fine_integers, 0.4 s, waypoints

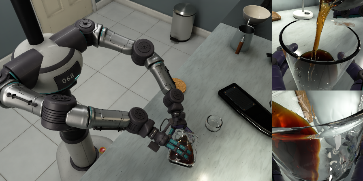R 578 7 143, 96 8 -26, 27 -29 92, 72, tips 0 -43 96, 8 40 97, -8 41 97. L 551 77 67, 67 -70 -24, -73 -69 0, 50, tips 0 31 95, 8 -30 97, -8 -31 97. Camera 638 -310 776, -38 52 -76, 80 60 1
57775,739,14333,16259,12839,13130,7248,0,-4329,9612,760,3993,9697,-760,4104,9686,55121,7661,6714,19762,-8509,15482,5028,0,3124,9536,760,-3005,9658,-760,-3063,9677

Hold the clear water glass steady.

57754,787,14386,16295,12807,13186,5751,0,-197,9122,760,554,9308,-760,657,9302,55109,7672,6731,19766,-8513,15483,3529,0,-396,8331,760,209,8713,-760,95,8780
